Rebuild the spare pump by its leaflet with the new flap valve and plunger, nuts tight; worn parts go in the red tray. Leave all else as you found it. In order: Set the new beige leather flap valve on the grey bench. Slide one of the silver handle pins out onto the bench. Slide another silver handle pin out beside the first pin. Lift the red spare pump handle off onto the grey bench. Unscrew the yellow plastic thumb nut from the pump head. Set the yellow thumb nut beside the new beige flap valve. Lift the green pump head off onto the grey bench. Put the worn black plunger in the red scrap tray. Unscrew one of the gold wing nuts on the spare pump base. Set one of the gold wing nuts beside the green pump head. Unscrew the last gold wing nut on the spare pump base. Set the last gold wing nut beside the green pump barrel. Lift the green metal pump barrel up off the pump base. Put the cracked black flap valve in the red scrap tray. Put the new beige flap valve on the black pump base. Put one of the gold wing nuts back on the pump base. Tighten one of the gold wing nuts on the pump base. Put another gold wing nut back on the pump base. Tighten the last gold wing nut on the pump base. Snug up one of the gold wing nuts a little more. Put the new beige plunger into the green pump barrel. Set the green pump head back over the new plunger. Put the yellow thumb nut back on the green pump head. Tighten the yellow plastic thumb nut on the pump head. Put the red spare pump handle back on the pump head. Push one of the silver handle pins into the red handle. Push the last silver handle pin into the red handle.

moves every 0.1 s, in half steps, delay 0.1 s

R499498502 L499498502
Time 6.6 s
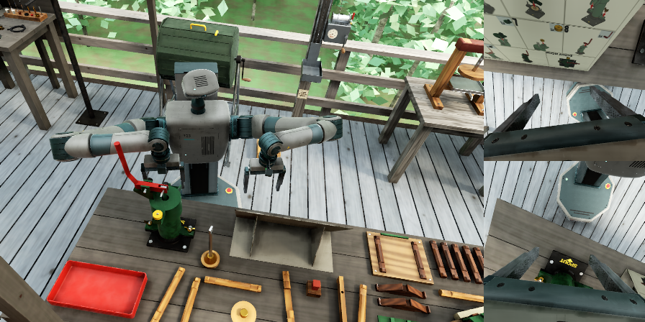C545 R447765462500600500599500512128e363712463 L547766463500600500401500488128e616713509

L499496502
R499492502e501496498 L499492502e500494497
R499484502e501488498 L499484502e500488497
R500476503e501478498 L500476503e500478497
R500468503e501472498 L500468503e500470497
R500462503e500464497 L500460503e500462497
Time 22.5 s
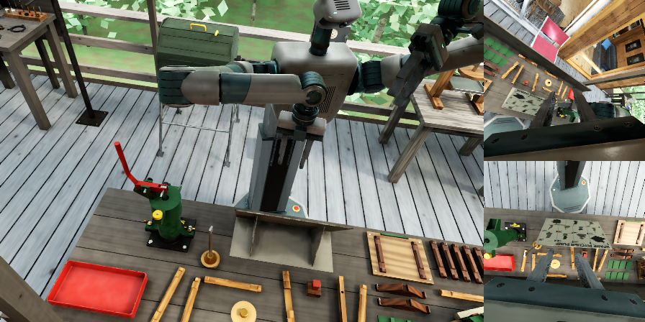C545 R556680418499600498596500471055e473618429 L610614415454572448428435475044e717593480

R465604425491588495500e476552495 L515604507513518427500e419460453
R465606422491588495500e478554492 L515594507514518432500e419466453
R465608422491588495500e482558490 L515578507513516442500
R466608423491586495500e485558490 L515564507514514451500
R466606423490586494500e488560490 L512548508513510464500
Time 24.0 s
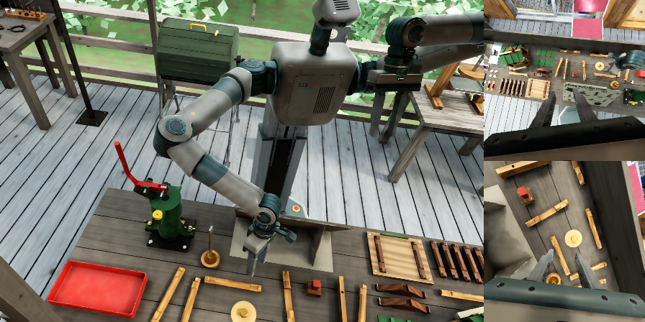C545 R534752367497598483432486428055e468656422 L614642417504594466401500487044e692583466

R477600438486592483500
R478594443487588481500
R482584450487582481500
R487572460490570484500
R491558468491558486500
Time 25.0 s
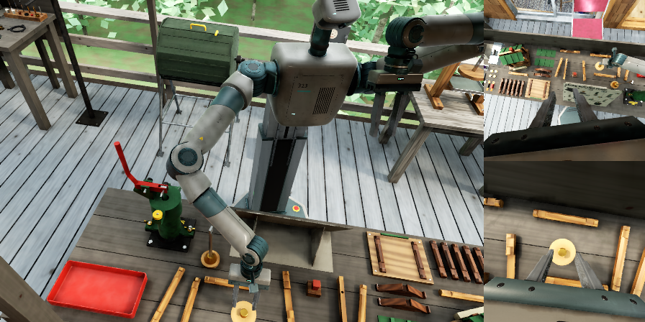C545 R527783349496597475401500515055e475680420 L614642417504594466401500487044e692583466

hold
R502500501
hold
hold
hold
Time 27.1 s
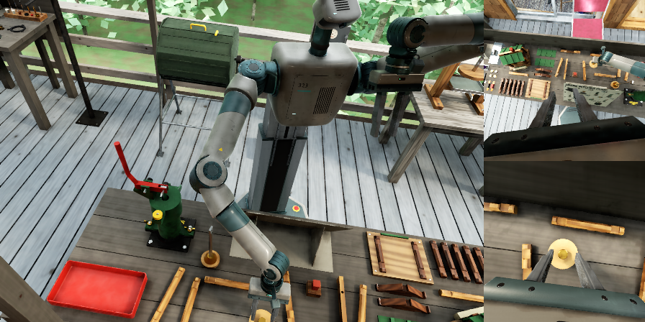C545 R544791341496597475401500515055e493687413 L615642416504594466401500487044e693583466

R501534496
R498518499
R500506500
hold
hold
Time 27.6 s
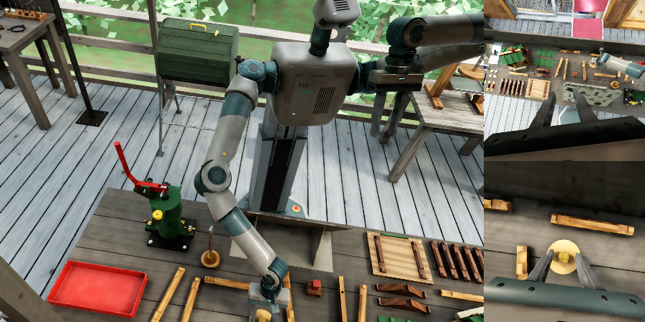C545 R544798340496597474401500515055e497691414 L615642417504594466401500487044e692583466

R500498503500500500460
R500498503500500500460
R500498503500500500460
R500498503500500500473
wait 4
R500474503
R500450503e488466495
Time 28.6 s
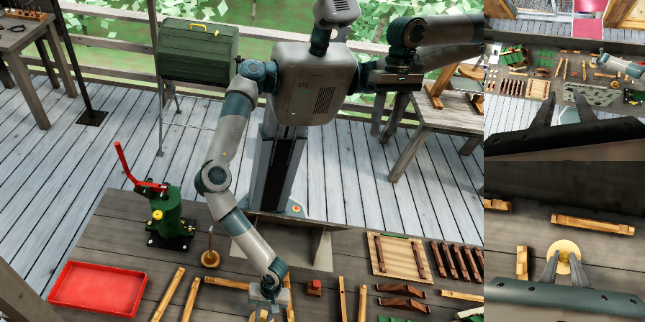C545 R544798340496597474401500515026e497692414 L615642417504594466401500487044e693583466

R500422506
R501410514
R501402535500498500500
R502394555500496500500
R501388572501494498500
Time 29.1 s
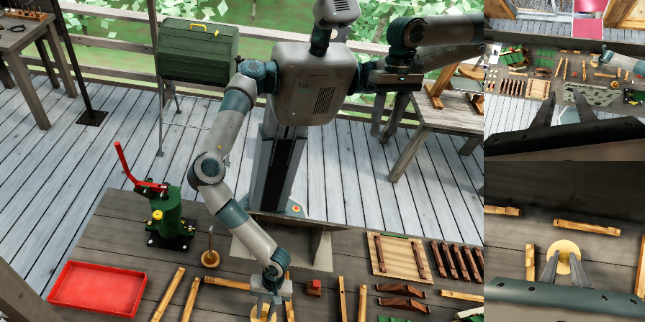C545 R544783342496596474401500515026e490682413 L615642416504594466401500487044e693583466

R501384581503492500500
R500384585503490500500e443430520
R502386586502488501500
R501386588502488501500
R499388589503488500500
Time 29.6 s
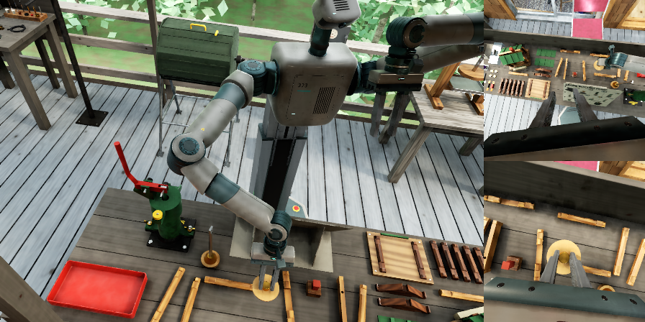C545 R544759358498596473400500508026e476667418 L615642417504594466401500487044e693583466

R498388588503488500500
R496388590503488500500e458438530
R496388590502488501500
R498388591502488501500
R497390592502488501500
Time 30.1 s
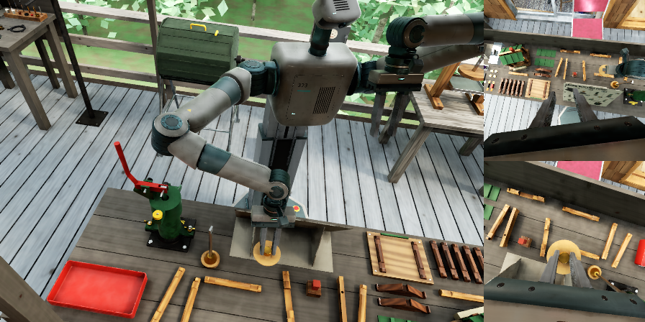C545 R543735377501596473400500499026e465653425 L615642416504594466401500487044e693583466

R495390591503488500500
R494392590503488500500e470444535
R493394587503490500500e473442535
R495408575500492500500e482446530
R496426563
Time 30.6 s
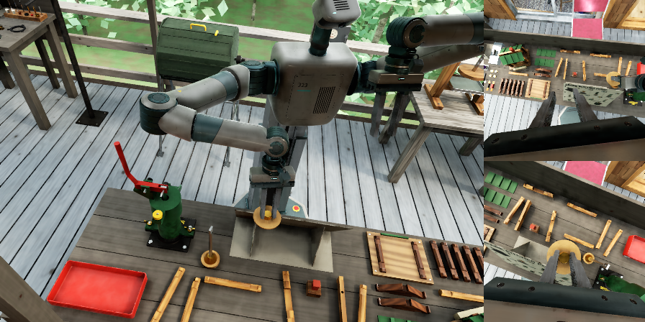C545 R541711396503596474400501490026e457641433 L615642416504594466401500487044e693583466

R498446546
R499462531502498501500
R501478517
hold
hold
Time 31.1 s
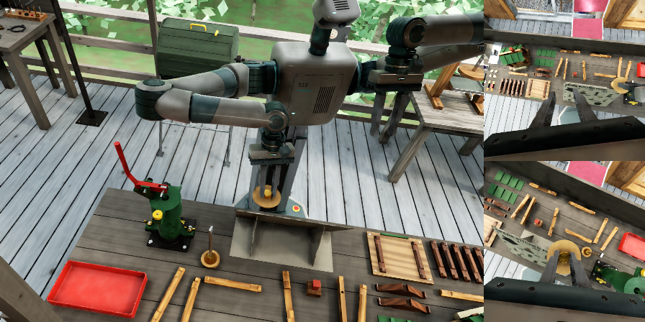C545 R540700406503597474401500488026e455635436 L615642417504594466401500487044e693583466

R502498504
hold
hold
B498496499
B495489496
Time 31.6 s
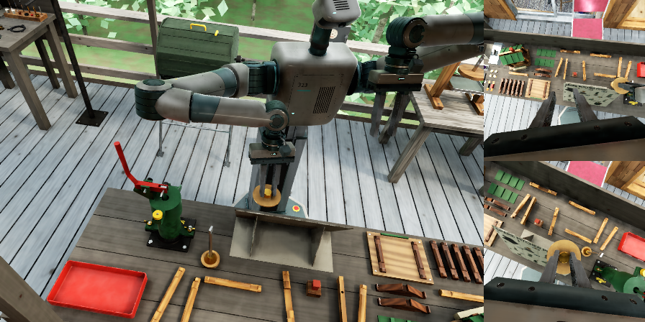C545 R540700406503597474401500488026e455635436 L615642417504594466401500487044e692583466

B492480493
B488472490
B485464487
B481457484
B479450482
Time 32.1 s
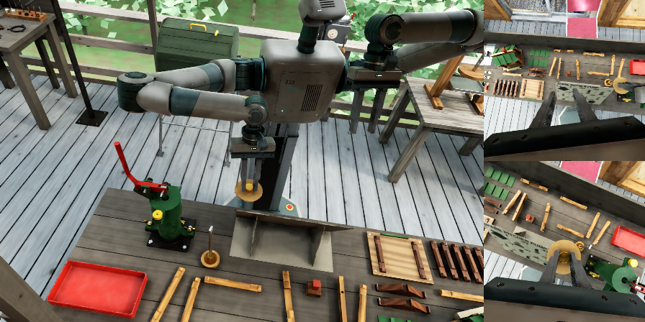C545 R523700412502597474400500491026e440635444 L597642420503594466400500491044e679583467

B476445481
B474441479
B472438478
B472435477
B471433476
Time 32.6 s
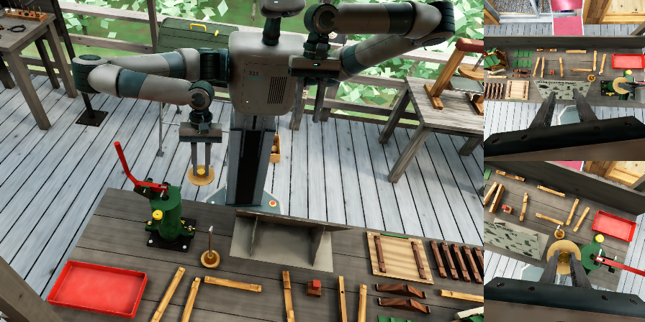C545 R482700427500597474400500498026e404635464 L557642429501594466400500498044e644583470

B470433475
B471434476
B472435477
B473438478
B474442479
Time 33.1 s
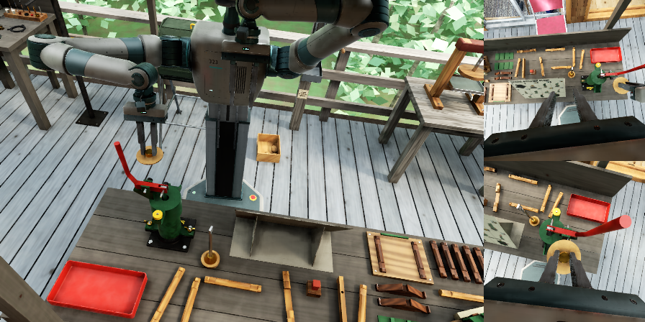C545 R437700448498597474400500507026e362635492 L511642444498594466400500507044e602583477

B477447480
B480453483
B483460485
B485467488
B489474491
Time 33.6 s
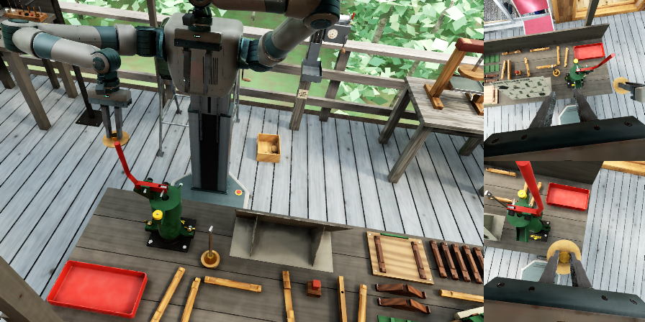C545 R405700466497597474401500513026e333635515 L479642457496594466401500513044e570583484

B493482494
B496491496
hold
hold
hold
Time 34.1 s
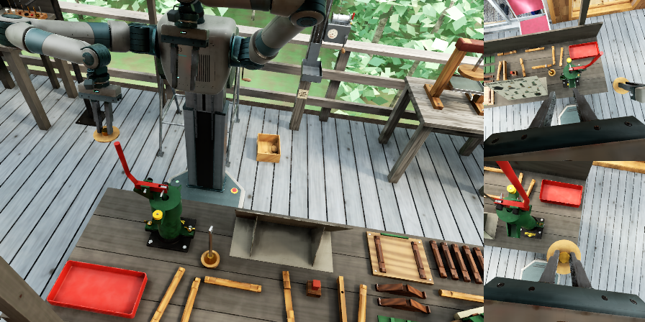C545 R398700470496597474401500515026e324635523 L472642460495594466401500515044e561583487

hold
hold
hold
hold
R504496501
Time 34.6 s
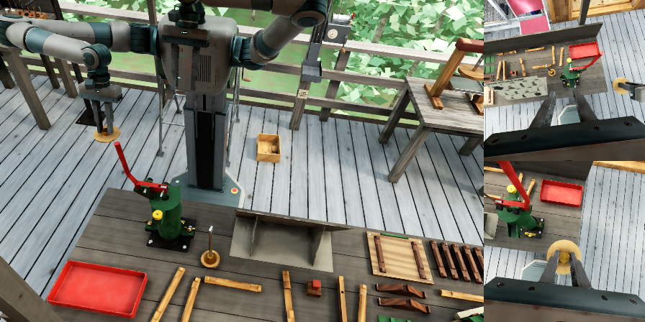C545 R398700471496597474401500515026e324635523 L472642461495594466401500515044e561583487

hold
hold
hold
R502500501
R502518491
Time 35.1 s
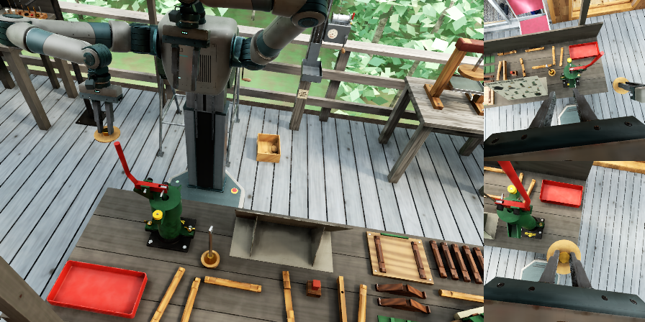C545 R398700470496597474401500515026e324635523 L472642460495594466401500515044e561583487

R501540477500498500500
R501568459500496500500
R500588445500494500500
R500604436500492500500e514554462
R499608431497490500500
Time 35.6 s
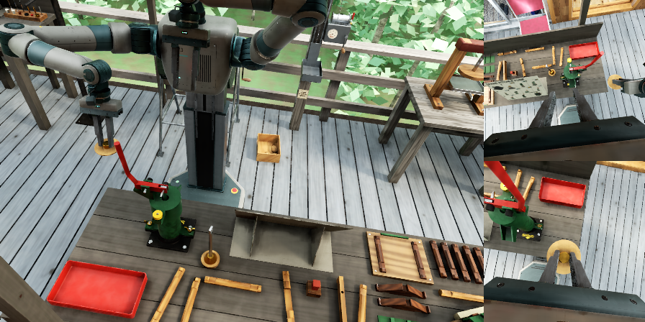C545 R398712462497597475401500513026e325641519 L472642460495594466401500515044e561583487

R498610429497488500500
R497610431497486500500
R498610429497486500500
R499610428497486500500e526560461
R502608425497486500500e530554460
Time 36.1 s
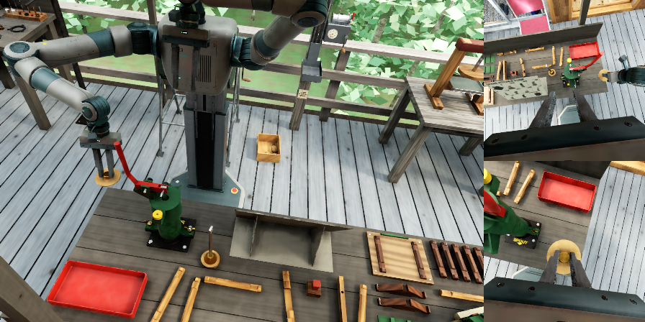C545 R397737447499597475400500503026e328654511 L472642461495594466401500515044e561583487

R505608425497486500500
R507608424498484499500
R512606425497484500500
R517606425499484502500
R526604424497486500500e567562444
